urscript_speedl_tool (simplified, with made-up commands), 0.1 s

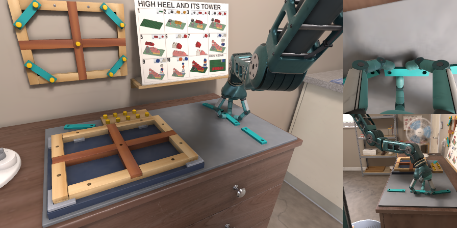R 243 378 755, 0 100 0, -20 0 -98, 30, tips 0 -22 137, 20 12 137, -22 13 137. Base. Camera 386, 1 44 90, 100 -3 0

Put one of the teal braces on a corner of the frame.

speedl(in_tool([0.000, 0.000, 0.000, 0.00, 0.00, 0.00]), a=5)
rq_move(205)
set_thumb([0.000, -0.038, 0.001])
set_index([0.000, 0.000, 0.000])
set_middle([0.000, 0.000, 0.000])
set_base([0.000, 0.000, 0.00])
